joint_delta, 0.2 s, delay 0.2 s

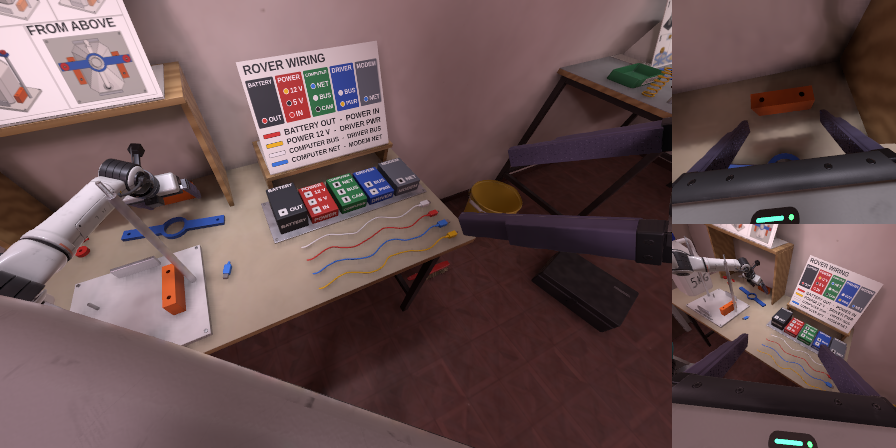R joints 50 54 -19 135 -86 77 2, 396 -98 414, 37 72 -59, 90 -42 4, 128. L joints 19 51 -10 63 -143 53 28, 531 659 39, 45 34 -83, 60 -80 0, 128. Torso joints 370. Base. Head 16 52. Camera 143 21 612, 60 17 -78, 28 -96 0

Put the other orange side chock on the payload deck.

L533487488456500486475500 B500500500
